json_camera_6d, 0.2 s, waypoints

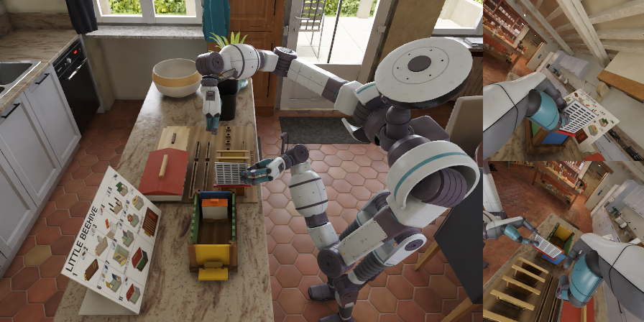R -106 -125 1242, -2 75 67, -3 66 -75, 9, tips 24 37 133, 26 79 135, 9 54 93. L 12 51 1210, -98 19 6, -3 -45 89, 0, tips 22 -45 153, 30 -64 154, 6 -64 154. Base. Camera 1986, 2 -75 -66
{"right": {"position": [-0.106, -0.125, 1.242], "rotation": [0.999, 0.033, -0.012, -0.031, 0.665, -0.746], "gripper": 0.009, "thumb": [0.024, 0.037, 0.133], "index": [0.026, 0.079, 0.135], "middle": [0.009, 0.054, 0.093]}, "left": {"position": [0.012, 0.051, 1.210], "rotation": [-0.195, -0.872, -0.449, -0.031, -0.452, 0.892], "gripper": 0.000, "thumb": [0.022, -0.045, 0.153], "index": [0.030, -0.064, 0.154], "middle": [0.006, -0.064, 0.154]}, "base": [0.000, 0.000, 0.000]}

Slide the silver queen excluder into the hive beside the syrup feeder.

{"right": {"position": [-0.106, -0.124, 1.241], "rotation": [0.999, 0.035, -0.014, -0.033, 0.659, -0.751], "gripper": 0.008, "thumb": [0.024, 0.038, 0.133], "index": [0.026, 0.079, 0.135], "middle": [0.009, 0.054, 0.093]}, "left": {"position": [0.011, 0.039, 1.196], "rotation": [-0.190, -0.930, -0.316, -0.036, -0.315, 0.948], "gripper": 0.000, "thumb": [0.022, -0.056, 0.149], "index": [0.029, -0.058, 0.151], "middle": [0.006, -0.060, 0.152]}, "base": [0.000, 0.001, 0.001]}
